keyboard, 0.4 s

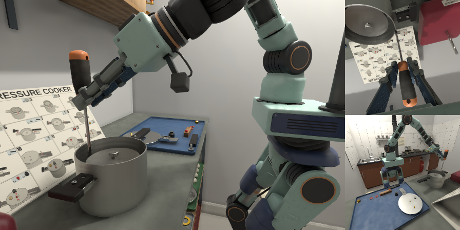R -155 51 345, -78 59 21, -25 2 -97, 26. Base. Camera 1124, 0 23 97, 100 -2 0

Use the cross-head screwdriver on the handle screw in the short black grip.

> a7 f14 s37 q10 x26
